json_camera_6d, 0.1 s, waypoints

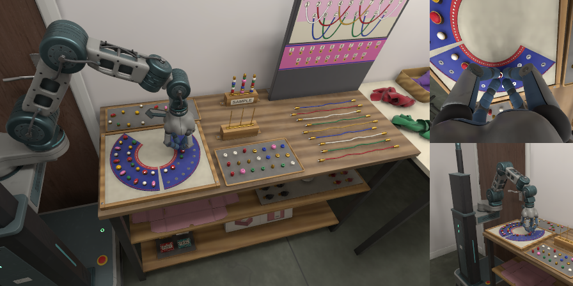R -126 2 968, -7 66 75, 74 -47 48, 13, tips 0 -16 156, 17 0 157, 0 16 156, -16 0 156. Base. Camera 787, 7 -67 -74
{"arm": {"position": [-0.126, 0.002, 0.968], "rotation": [-0.674, -0.583, 0.455, 0.736, -0.472, 0.485], "gripper": 0.013, "thumb": [0.000, -0.016, 0.156], "index": [0.017, 0.000, 0.157], "middle": [0.000, 0.016, 0.156], "ring": [-0.016, 0.000, 0.156]}, "base": [0.000, 0.000, 0.000]}

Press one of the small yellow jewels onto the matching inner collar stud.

{"arm": {"position": [-0.176, -0.031, 0.989], "rotation": [-0.660, -0.590, 0.466, 0.748, -0.460, 0.477], "gripper": 0.018, "thumb": [0.000, -0.019, 0.157], "index": [0.019, 0.000, 0.158], "middle": [0.000, 0.019, 0.157], "ring": [-0.019, 0.000, 0.157]}, "base": [0.001, 0.000, 0.000]}
